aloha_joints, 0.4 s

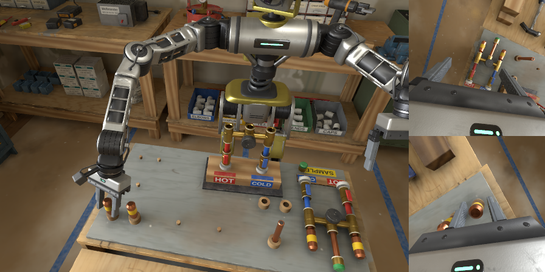R joints 92 44 -121 52 -82 49 32, 619 -448 62, 35 -14 -93, -37 -93 0, 46. L joints 73 41 -43 92 -121 109 39, 546 272 264, 36 4 -93, 10 -99 0, 110. Torso joints 432. Base. Camera 1016 -125 739, -73 -8 -67, -12 99 0
[1.268, 0.713, -0.755, 1.603, -2.108, 1.908, 0.685, 1.00, 1.613, 0.768, -2.110, 0.908, -1.431, 0.860, 0.553, 0.42, 0.432, 0.000, 0.000, 0.000]

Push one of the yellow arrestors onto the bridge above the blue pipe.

[1.268, 0.712, -0.755, 1.603, -2.108, 1.907, 0.685, 1.00, 1.597, 0.759, -2.107, 0.892, -1.429, 0.848, 0.547, 0.42, 0.432, 0.000, 0.000, 0.000]
